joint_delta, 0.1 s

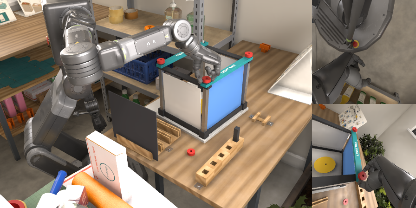R joints 67 100 -60 115 80 -58 27, 385 -485 1069, 3 0 -100, 99 -12 2, 16, tips 15 24 124, 15 66 126, 6 43 75, -10 40 66, -21 39 60. L joints -2 16 -69 31 -25 -23 2, 55 309 388, 14 72 -68, -8 69 72, 27, tips 15 -17 124, 15 -76 126, 7 -44 74, -10 -40 66, -21 -39 59. Torso joints 334. Base. Camera -68 -1364 1629, 24 79 -56, 95 -32 -5

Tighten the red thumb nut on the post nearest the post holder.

R500500500500500500500484t503533488i505472488m500500497r500500497l501500497 L500500500500500500500499t500500500i500501500m500500500r500500499l500500500 B500500500
